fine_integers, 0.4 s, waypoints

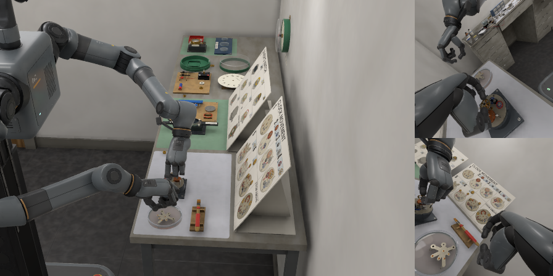R 520 -212 113, 30 9 -95, 91 29 31, 3, tips 17 32 107, 25 60 109, 6 44 74, -13 40 66. L 517 3 61, 0 1 -100, 11 99 1, 7, tips 17 -29 107, 25 -61 109, 6 -44 68, -13 -41 60. Base. Camera 684 -1330 1092, -3 84 -55, 100 5 1
51974,-21204,11288,17253,23688,3714,301,1727,3241,10746,2515,6012,10878,560,4372,7449,-1313,4047,6647,51732,307,6053,1778,31348,107,662,1718,-2904,10725,2519,-6062,10887,560,-4370,6760,-1336,-4136,5964,0,0,0

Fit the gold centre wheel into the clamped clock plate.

51989,-21195,11284,17251,23687,3707,322,1717,3170,10751,2472,5964,10873,560,4384,7428,-1332,4027,6601,51719,404,5203,1774,31349,99,334,1811,-3107,10634,2520,-5769,10762,560,-4370,6750,-1323,-4139,5954,1,0,2
